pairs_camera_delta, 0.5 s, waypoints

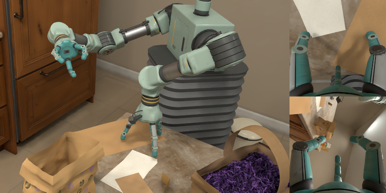R -258 -117 1307, 38 58 -72, 7 -79 -60, 72, tips 0 -44 147, 38 22 146, -38 22 146. L 5 156 1299, -9 90 42, -98 -14 10, 142, tips 0 83 146, 72 -41 147, -70 -39 147. Camera 1711, 11 -86 -49

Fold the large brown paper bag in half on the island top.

R: position x=+1 y=+0 z=+0 grip=+1 thumb thumb_x=+0 thumb_y=+0 thumb_z=+0 index index_x=+0 index_y=+0 index_z=+0 middle middle_x=+0 middle_y=+0 middle_z=+0 | L: position x=+38 y=+3 z=-17 rotation rx=+2.9 ry=-21.7 rz=-10.5 thumb thumb_x=+0 thumb_y=-1 thumb_z=+1 index index_x=+0 index_y=+0 index_z=+0 middle middle_x=-1 middle_y=-1 middle_z=+0
